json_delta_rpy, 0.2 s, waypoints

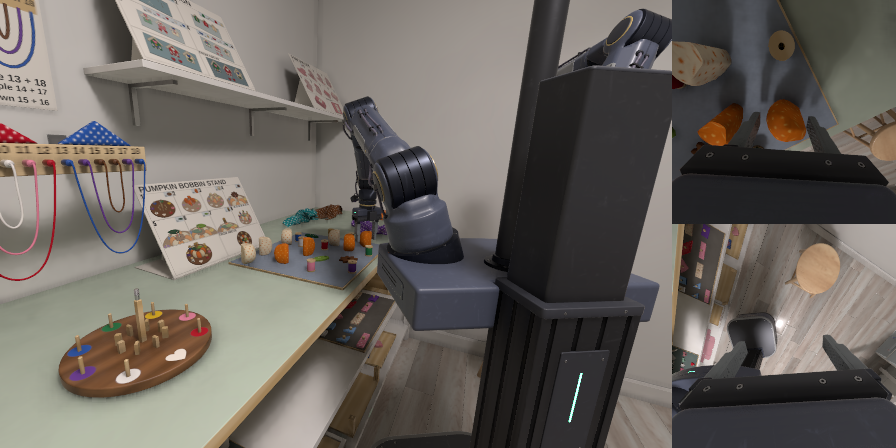R 408 -368 371, 0 0 -100, 0 -100 0, 110. L 577 162 48, 0 0 -100, 37 -93 0, 67. Base. Camera -573 421 378, 97 -12 -23, -11 -99 3

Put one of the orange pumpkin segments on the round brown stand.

{"right": {"position": {"x": -0.1, "y": -0.1, "z": 0.0}, "rotation": {"roll": 0.0, "pitch": -0.1, "yaw": 0.0}}, "left": {"position": {"x": -0.2, "y": 0.5, "z": 0.3}, "grip": 0.25}, "base": {"forward": 0.0, "left": 0.1, "turn_left": 0.0}}
